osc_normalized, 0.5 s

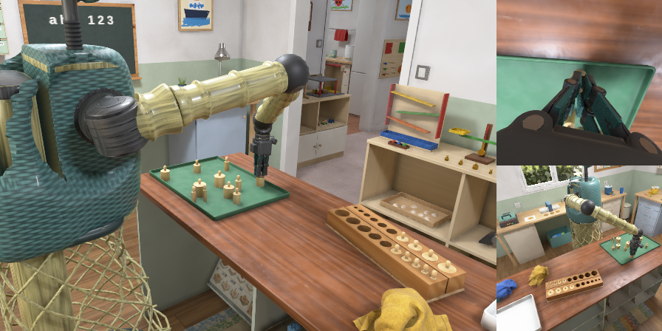R 769 73 71, -1 -1 -100, -20 -98 1, 5. Base. Camera -284 -1191 727, 57 74 -36, 80 -60 3

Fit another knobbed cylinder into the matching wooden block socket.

[-0.014, -0.273, 0.374, 0.000, 0.000, 0.000, 1.00, 0.000, 0.000, 0.000]
